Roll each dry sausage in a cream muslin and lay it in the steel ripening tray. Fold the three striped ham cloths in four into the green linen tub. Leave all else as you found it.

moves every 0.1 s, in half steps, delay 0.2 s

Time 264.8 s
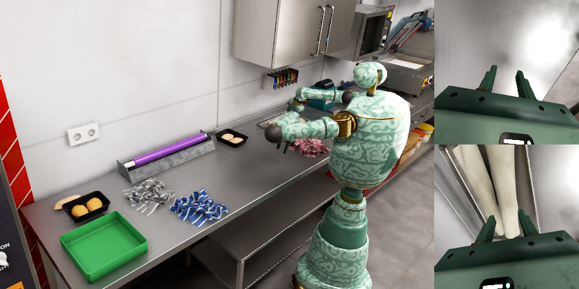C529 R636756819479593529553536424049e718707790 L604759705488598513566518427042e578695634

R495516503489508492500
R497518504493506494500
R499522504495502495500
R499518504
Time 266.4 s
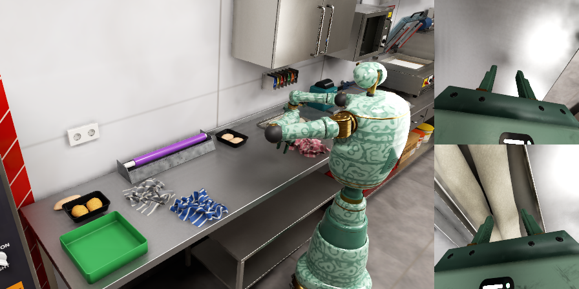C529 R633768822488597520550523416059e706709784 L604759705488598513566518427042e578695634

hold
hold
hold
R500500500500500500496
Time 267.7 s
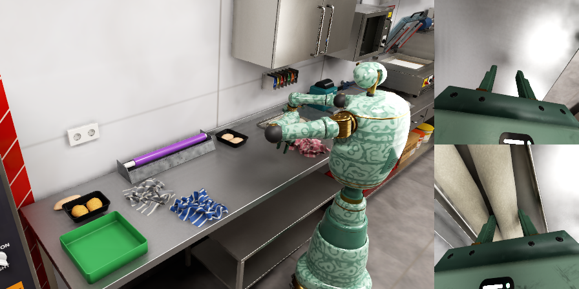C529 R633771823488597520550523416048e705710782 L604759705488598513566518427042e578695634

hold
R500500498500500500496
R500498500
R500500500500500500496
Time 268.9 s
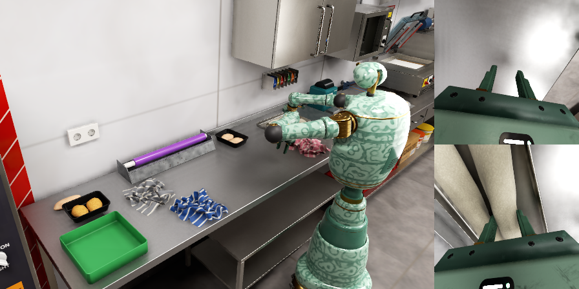C529 R633771823488597520550523416042e705710782 L604759705488598513566518427042e578695634

R502486502505496503500
R502490502507494506500
R502494502509494506500
R504496503509494506500
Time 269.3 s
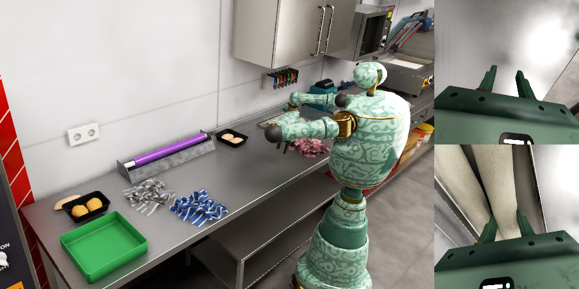C529 R633769823486596523552527419041e708710784 L604759705488598513566518427042e578695634

R504496503509494508500
R504496503511494508500
R504496503511494508500
R501496504511494508500
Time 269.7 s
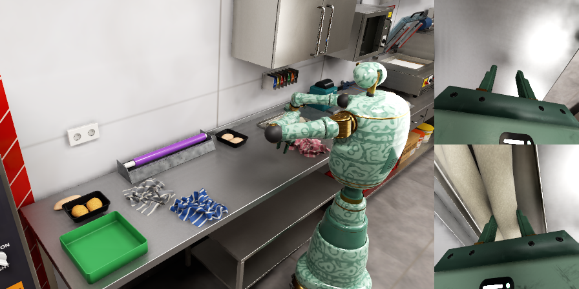C529 R634769824480594528554534423041e713711786 L604759705488598513566518427042e578695634

R503498505511494508500
R502498502509494508500
R504496503509494508500
R502496500509494508500
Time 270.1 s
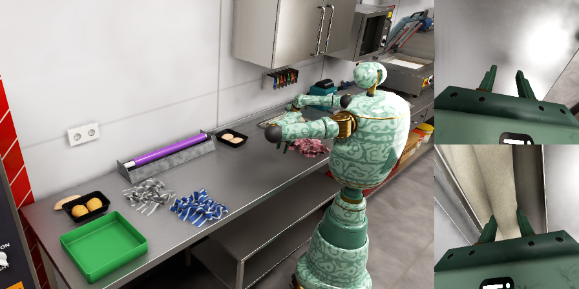C529 R634768825474590534555543428041e718713788 L604759705488598513566518427042e578695634

R502498500511494506500
R502500500509494506500
R502502500509496508500
R502502500507496508500
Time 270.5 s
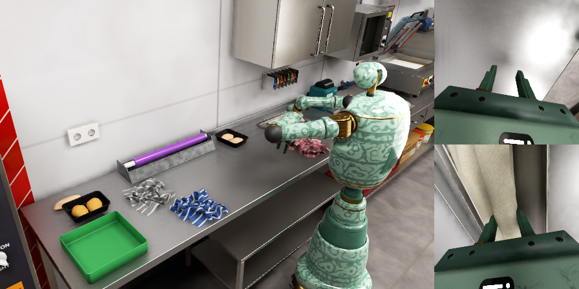C529 R634768825468586538555550434041e722714789 L604759705488598513566518427042e578695634

R502502500507496506500
hold
R502500500
hold
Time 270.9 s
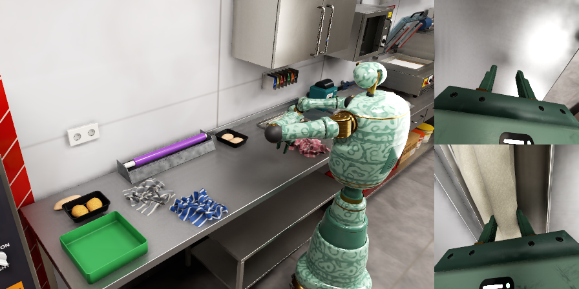C529 R634769826463583541555556438041e725716789 L604759705488598513566518427042e578695634

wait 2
R500498498
R500500498
R500502498
R500504500
R500504500502500502500
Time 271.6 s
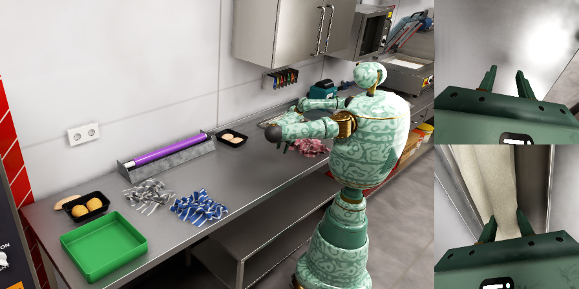C529 R634770826462582542555557439041e726716789 L604759705488598513566518427042e578695634

R502504498
R502498498500500500500
hold
hold
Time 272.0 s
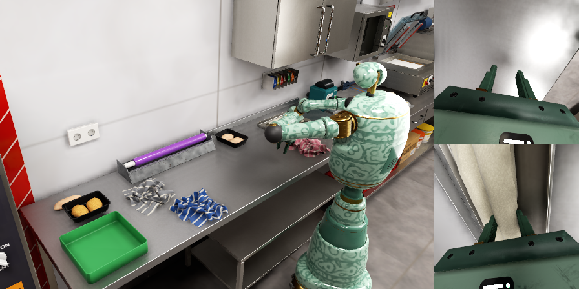C529 R634770826461582543554558439041e726717789 L604759705488598513566518427042e578695634

hold
hold
R500498500
R500498500500500500510
R500496502502500500509
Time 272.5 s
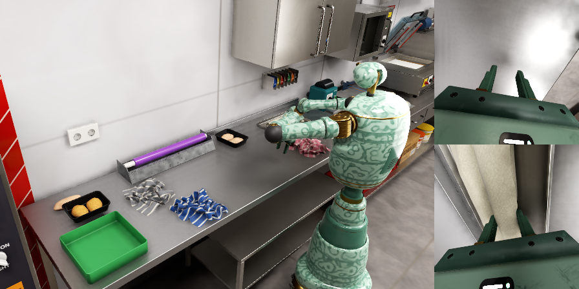C529 R634770826462582542555557439041e726716789 L604759705488598513566518427042e578695634

R497494504502500500516
R497494504
R495494505500500500515
R497494504
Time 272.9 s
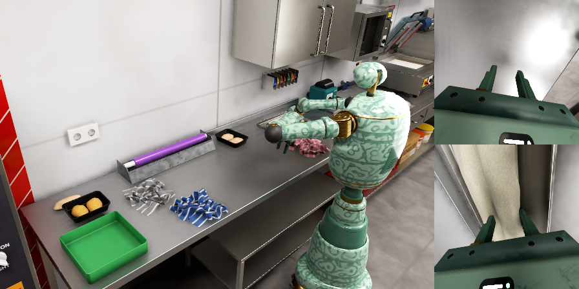C529 R634770826462582543554558439051e725716789 L604759705488598513566518427042e578695634

R500492498500500500508
R506486493
R510480490
R513472486
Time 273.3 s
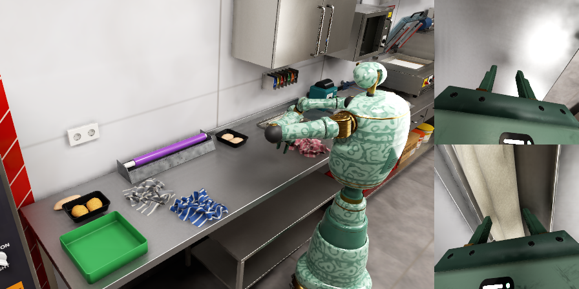C529 R634768827462582543555558439068e725716789 L604759705488598513566518427042e578695634

R516466481
R519458477
R525460479498500500497
R533472478495500495500
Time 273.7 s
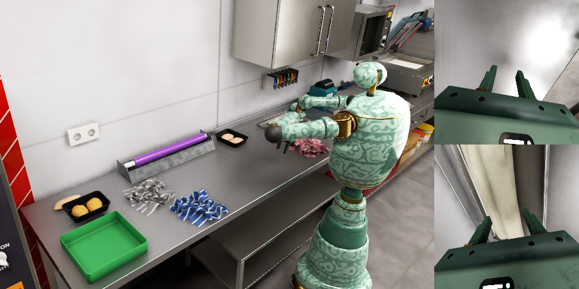C529 R637762823462582543555558439068e728714790 L604759705488598513566518427042e578695634

R543486478491500492495
R552492478490500490500
R558494477488500489494
R563492474486500487500
